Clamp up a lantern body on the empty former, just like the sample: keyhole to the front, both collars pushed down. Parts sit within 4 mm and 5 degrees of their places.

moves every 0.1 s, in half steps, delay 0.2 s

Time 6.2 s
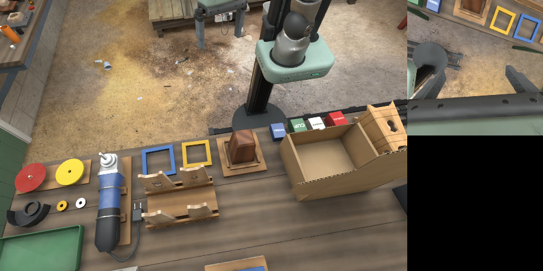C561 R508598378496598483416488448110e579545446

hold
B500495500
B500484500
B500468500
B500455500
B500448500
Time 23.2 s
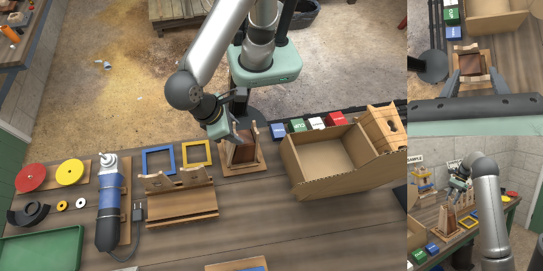C561 R521631324553584508516499401050e533561396

hold
R500500500
hold
R500502500
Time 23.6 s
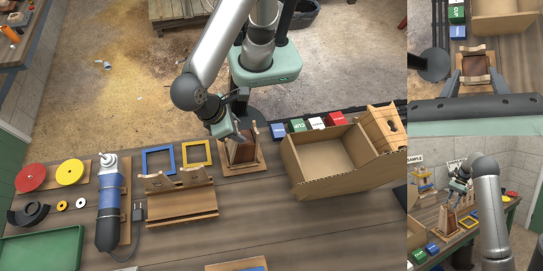C561 R522633325553584508517499402050e533561397

R500508500
R500516500503500501500
R500518500
R499516498
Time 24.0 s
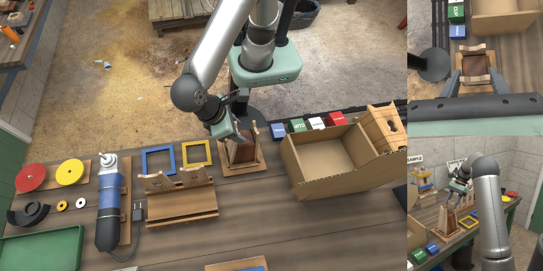C561 R522635325553584509517500401050e533561396

R500508500
hold
hold
hold
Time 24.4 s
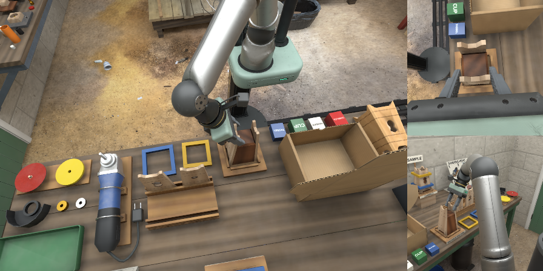C561 R522637325553584509517500401050e533562395

R500500500500500500519
hold
hold
hold
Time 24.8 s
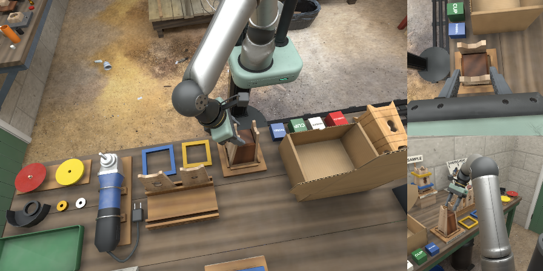C561 R522637325553584509517500401069e533562395

R500496500
R500474500500508500500
R497450499500520500500
R493442495500528500500
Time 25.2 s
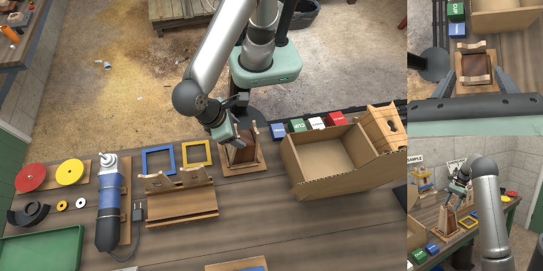C561 R522635325553584508515500401069e534561396

R487448489500534500517
R478470482500536500500
R474488478500536500500
R469502474500538500500
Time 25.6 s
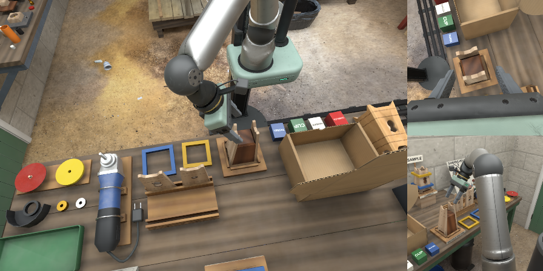C561 R520624323553584495490500400086e535558401

R470504476500538500500
R470504476500536500500
R472504475500536500500
R472504475498536501500
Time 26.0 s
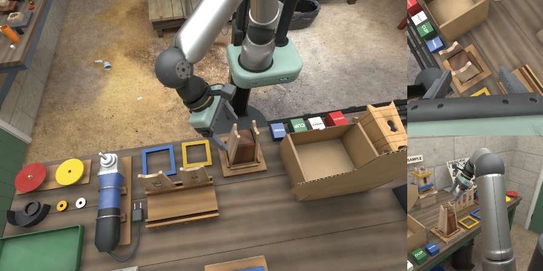C561 R513625317550584480462500407086e534558402

R471504477498536501500
R471504477500536500500
R472504475500536500500
R470504476501538502500
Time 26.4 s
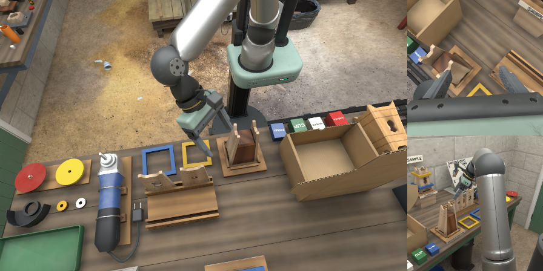C561 R506626312542584467438500422086e534557402

R471504477500536500500
R472504475498536501500
R470504476498538501500
R470504476500536500500
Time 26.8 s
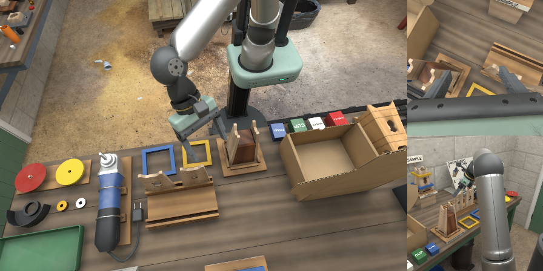C561 R500627306531584456418500442086e535558402

R470504476501536502500
R471504473501536502500
R473502476498534501500
R475504480498528501500
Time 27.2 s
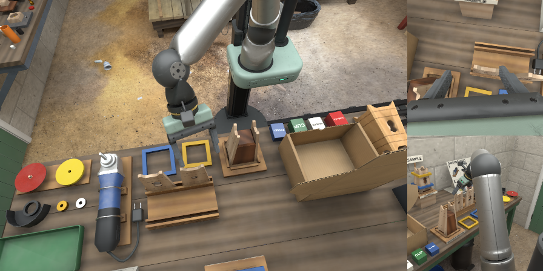C561 R493628301518585450405500467086e537558400

R480504486500520500500
R491502492500510500500
hold
hold
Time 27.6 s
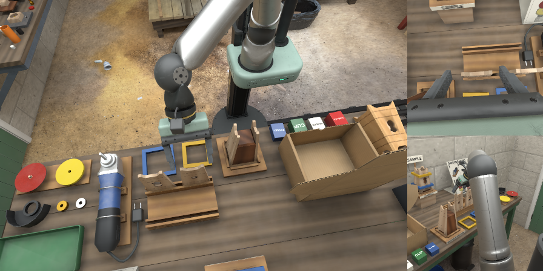C561 R489628297510584447402500483086e538559398

hold
hold
hold
hold
